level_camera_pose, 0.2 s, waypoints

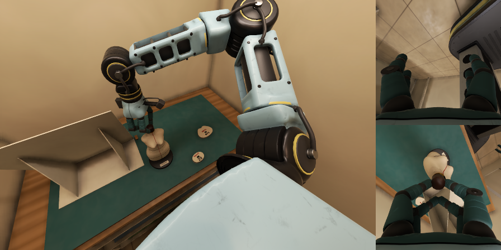R -159 358 288, -1 100 -1, -7 -1 -100, 17, tips 19 -17 130, 19 17 131, -19 5 126, -19 -5 126. L -109 974 -375, 39 90 -20, 8 19 98, 112, tips 19 66 131, 19 -66 131, -19 -66 131, -19 66 131. Base. Head -46 50. Camera 1479, 0 77 64, 100 0 0
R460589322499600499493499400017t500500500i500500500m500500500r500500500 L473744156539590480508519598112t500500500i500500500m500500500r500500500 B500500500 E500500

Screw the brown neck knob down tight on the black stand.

R460589322500600499495499400003t500517493i500473485m500484490r500516490
